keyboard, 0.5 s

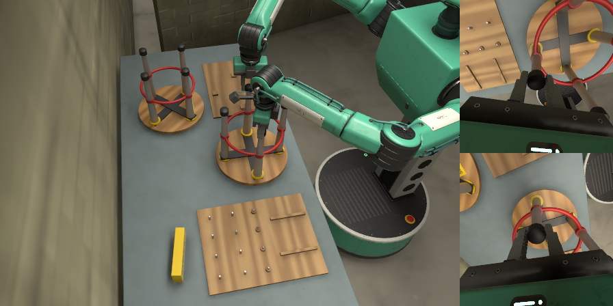R 70 912 1013, 0 100 0, 100 0 1, 30. L 104 911 806, 0 100 0, 23 0 97, 29. Base. Camera 1172, 0 79 62, 100 0 0

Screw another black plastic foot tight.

R> q7 z9 L> q7 z11
